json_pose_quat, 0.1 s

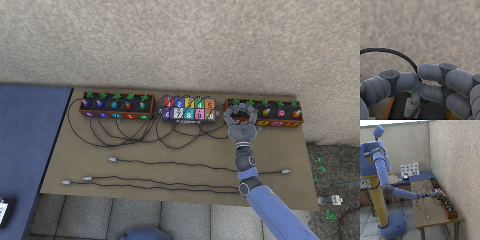R 845 -529 146, 99 -4 -10, -3 -99 15, 0, tips 0 -13 160, 15 6 158, -15 12 161. Base. Camera 423 -278 927, 40 2 -91, 2 -100 -1
{"arm": {"position": [0.845, -0.529, 0.146], "rotation": [0.065, 0.739, 0.038, 0.669], "gripper": 0.000, "thumb": [0.000, -0.013, 0.160], "index": [0.015, 0.006, 0.158], "middle": [-0.015, 0.012, 0.161]}, "base": [0.000, 0.000, 0.000]}

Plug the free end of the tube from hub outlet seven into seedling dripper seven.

{"arm": {"position": [0.848, -0.529, 0.141], "rotation": [0.064, 0.740, 0.037, 0.669], "thumb": [0.000, -0.005, 0.154], "index": [0.015, 0.004, 0.157], "middle": [-0.015, 0.003, 0.156]}}
